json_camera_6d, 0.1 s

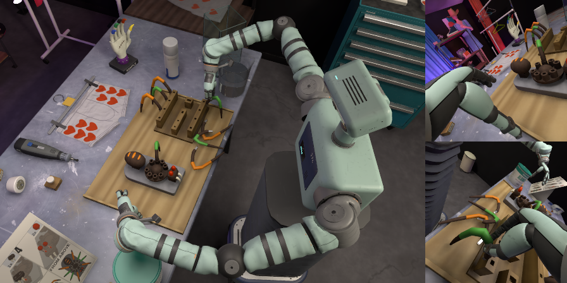R -4 -190 1415, 9 58 81, -33 78 -53, 3, tips 13 26 105, 13 48 106, 6 36 61. L -270 210 1100, 2 18 98, 59 79 -16, 81, tips 13 10 103, 18 -89 104, 3 -90 105. Base. Camera 2173, 5 -55 -83
{"right": {"position": [-0.004, -0.190, 1.415], "rotation": [0.938, 0.224, -0.263, -0.335, 0.780, -0.529], "gripper": 0.003, "thumb": [0.013, 0.026, 0.105], "index": [0.013, 0.048, 0.106], "middle": [0.006, 0.036, 0.061]}, "left": {"position": [-0.270, 0.210, 1.100], "rotation": [0.809, -0.581, 0.085, 0.587, 0.795, -0.156], "gripper": 0.081, "thumb": [0.013, 0.010, 0.103], "index": [0.018, -0.089, 0.104], "middle": [0.003, -0.090, 0.105]}, "base": [0.000, 0.000, 0.000]}

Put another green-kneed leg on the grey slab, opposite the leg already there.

{"right": {"position": [-0.004, -0.190, 1.415], "rotation": [0.938, 0.224, -0.263, -0.335, 0.780, -0.529], "gripper": 0.000, "thumb": [0.013, 0.036, 0.103], "index": [0.014, 0.040, 0.104], "middle": [0.006, 0.036, 0.059]}, "left": {"position": [-0.270, 0.210, 1.101], "rotation": [0.809, -0.581, 0.086, 0.587, 0.795, -0.156], "gripper": 0.081, "thumb": [0.013, 0.010, 0.103], "index": [0.018, -0.089, 0.104], "middle": [0.003, -0.089, 0.105]}, "base": [0.000, 0.000, 0.000]}
